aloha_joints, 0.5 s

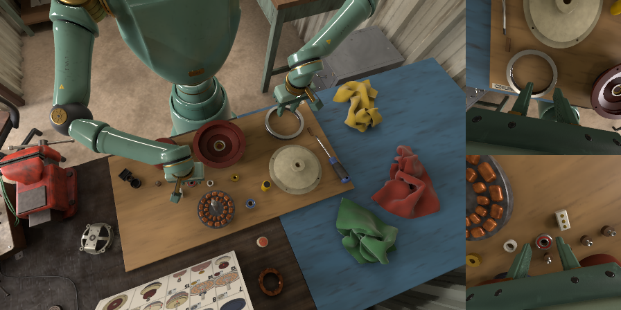R joints 73 28 -80 85 99 -102 -76, 521 -139 42, 0 0 -100, -27 -96 0, 44. L joints 109 53 -113 119 113 -87 91, 427 235 146, 0 -1 -100, 0 -100 1, 37. Torso joints 292. Base. Camera 770 -78 801, -36 13 -93, 34 94 0
[1.906, 0.931, -1.977, 2.085, 1.977, -1.519, 1.584, 0.34, 1.272, 0.485, -1.403, 1.479, 1.735, -1.786, -1.335, 0.40, 0.292, 0.000, 0.000, 0.000]

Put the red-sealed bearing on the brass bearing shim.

[1.953, 1.123, -1.974, 2.069, 2.041, -1.606, 1.408, 0.34, 1.271, 0.489, -1.402, 1.484, 1.730, -1.783, -1.332, 0.40, 0.292, 0.000, 0.000, 0.000]
